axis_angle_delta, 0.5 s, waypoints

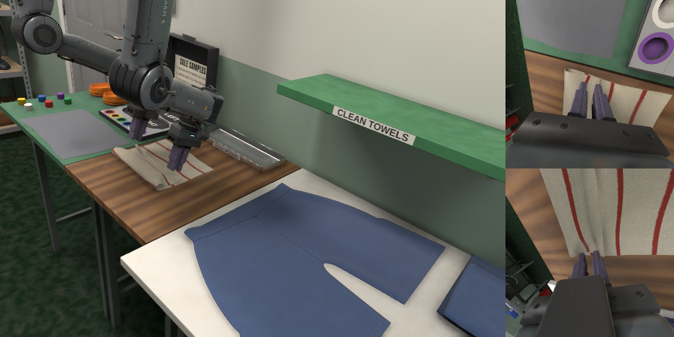R 197 -59 875, -37 1 -93, 93 -3 -37, 14. L 209 179 875, -37 1 -93, 93 -2 -37, 14. Base. Camera -375 -827 1426, 67 55 -49, 68 -72 12

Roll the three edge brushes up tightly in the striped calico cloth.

right position: -7.6 -0.4 1.1; rotation: -0.02 -1.00 0.00 21.9; gripper: 3.0
left position: -7.9 0.8 1.1; rotation: -0.03 -1.00 0.00 21.8; gripper: 3.0
base: 0.0 0.0 0.0
